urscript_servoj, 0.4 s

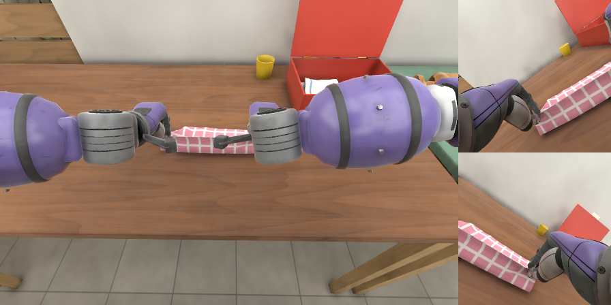R joints 121 33 -108 116 -155 81 -76, 571 -65 57, 30 -3 -95, 95 -9 30, 0, tips 15 38 125, 22 52 126, 4 51 126, -12 47 122. L joints 119 53 -106 121 20 -66 91, 571 158 57, 31 0 -95, -95 0 -31, 0, tips 15 -42 122, 20 -56 125, 4 -53 124, -13 -51 121. Torso joints 330. Base. Head 0 49. Camera 191 0 427, 66 0 -75, 0 -100 0
servoj([2.1185, 0.5679, -1.8845, 2.0256, -2.7122, 1.4132, -1.3335]) # right
rq_move(255) # right
set_thumb([0.015, 0.038, 0.125]) # right
set_index([0.022, 0.052, 0.126]) # right
set_middle([0.004, 0.051, 0.126]) # right
set_ring([-0.012, 0.047, 0.122]) # right
servoj([2.0736, 0.9225, -1.8472, 2.1162, 0.3453, -1.1451, 1.5964]) # left
rq_move(255) # left
set_thumb([0.015, -0.042, 0.122]) # left
set_index([0.020, -0.056, 0.125]) # left
set_middle([0.004, -0.053, 0.124]) # left
set_ring([-0.013, -0.051, 0.121]) # left
set_torso([0.330])
set_base([0.000, 0.000, 0.0000])
set_head([0.0015, 0.8501])

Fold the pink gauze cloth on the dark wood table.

servoj([2.0750, 0.5633, -1.9197, 2.0801, -2.8073, 1.4823, -1.2670]) # right
set_thumb([0.017, 0.055, 0.119]) # right
set_index([0.020, 0.041, 0.122]) # right
set_middle([0.004, 0.047, 0.124]) # right
servoj([2.0059, 0.9430, -1.8595, 2.1738, 0.2165, -1.1852, 1.6597]) # left
rq_move(254) # left
set_thumb([0.016, -0.050, 0.120]) # left
set_index([0.020, -0.050, 0.123]) # left
set_middle([0.004, -0.053, 0.123]) # left
